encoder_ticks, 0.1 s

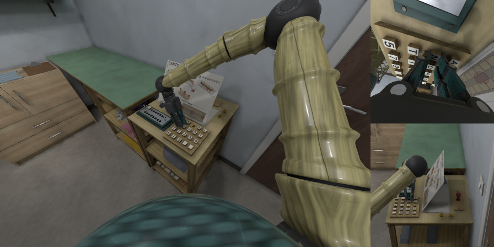R joints 122 13 48 101 -52 -80 15, 645 -22 49, -28 -32 -91, 75 -67 1, 21. Torso joints 512. Head -5 46. Camera 131 -7 562, 70 -6 -71, -8 -100 0
3440,2192,2598,3195,1458,1141,2223,21,512,1994,2566

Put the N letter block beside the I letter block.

3440,2196,2603,3195,1456,1136,2224,11,512,1994,2566
